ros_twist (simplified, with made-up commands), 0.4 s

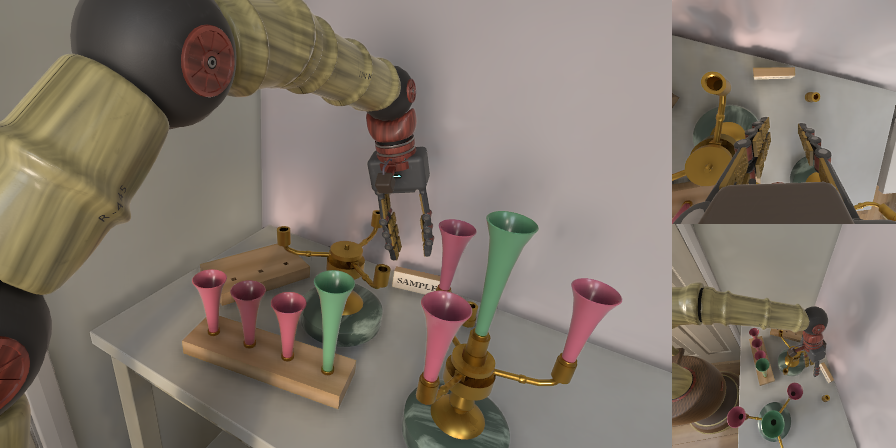R 723 -69 176, 16 -22 -96, 20 -95 25, 45. Base. Camera 40 -288 579, 77 43 -47, 51 -86 7

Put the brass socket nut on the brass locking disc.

twist: {linear: {x: 0.032, y: -0.050, z: -0.045}, angular: {x: 0.04, y: -0.27, z: -0.67}}
gripper: {position: 0.045}
cmd_vel: {linear: {x: 0.000, y: 0.000}, angular: {z: 0.000}}
